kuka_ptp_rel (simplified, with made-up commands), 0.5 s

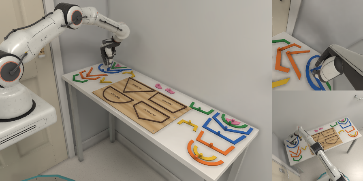R joints -8 64 53 24 68 -111, 778 242 54, 0 0 -100, 18 98 0, 6, tips 21 47 176, 23 85 178, 9 62 106, -14 57 94, -30 56 85. Torso joints 551. Base. Camera -182 -835 690, 66 56 -51, 66 -75 3

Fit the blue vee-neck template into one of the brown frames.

PTP_REL {A1 0.09, A2 2.15, A3 -0.57, A4 1.12, A5 -1.35, A6 -0.90}
GRIP(5.9)
